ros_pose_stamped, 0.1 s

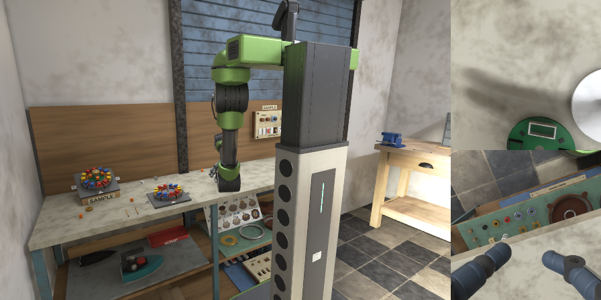R 267 -478 98, 0 0 -100, 24 97 1, 66, tips 0 -21 146, 12 104 128, -12 21 147. L 513 23 36, 23 20 -95, 0 -98 -20, 126, tips 0 75 146, 12 -74 147, -12 -74 147. Base. Camera -701 689 519, 85 -48 -23, -50 -87 -1
right_pose: {position: {x: 0.2671, y: -0.4785, z: 0.0977}, orientation: {x: 0.123, y: 0.992, z: 0.002, w: 0.001}}
right_gripper: {position: 0.0664}
right_thumb: {thumb_x: 0.0000, thumb_y: -0.0212, thumb_z: 0.1456}
right_index: {index_x: 0.0115, index_y: 0.1037, index_z: 0.1281}
right_middle: {middle_x: -0.0115, middle_y: 0.0210, middle_z: 0.1470}
left_pose: {position: {x: 0.5129, y: 0.0234, z: 0.0362}, orientation: {x: -0.988, y: 0.012, z: -0.117, w: 0.101}}
left_gripper: {position: 0.1261}
left_thumb: {thumb_x: 0.0000, thumb_y: 0.0755, thumb_z: 0.1457}
left_index: {index_x: 0.0115, index_y: -0.0740, index_z: 0.1466}
left_middle: {middle_x: -0.0115, middle_y: -0.0742, middle_z: 0.1468}
base: {forward: 0.0000, left: 0.0000, turn_left: 0.000}

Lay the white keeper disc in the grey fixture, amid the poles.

right_pose: {position: {x: 0.2672, y: -0.4784, z: 0.0978}, orientation: {x: 0.123, y: 0.992, z: 0.003, w: 0.001}}
right_gripper: {position: 0.0658}
right_thumb: {thumb_x: 0.0000, thumb_y: -0.0214, thumb_z: 0.1458}
right_index: {index_x: 0.0115, index_y: 0.1040, index_z: 0.1284}
right_middle: {middle_x: -0.0115, middle_y: 0.0209, middle_z: 0.1470}
left_pose: {position: {x: 0.4715, y: -0.0263, z: 0.0336}, orientation: {x: -0.988, y: 0.015, z: -0.114, w: 0.106}}
left_thumb: {thumb_x: 0.0000, thumb_y: 0.0751, thumb_z: 0.1462}
left_index: {index_x: 0.0115, index_y: -0.0739, index_z: 0.1467}
left_middle: {middle_x: -0.0115, middle_y: -0.0741, middle_z: 0.1469}
base: {forward: -0.0002, left: 0.0002, turn_left: 0.000}
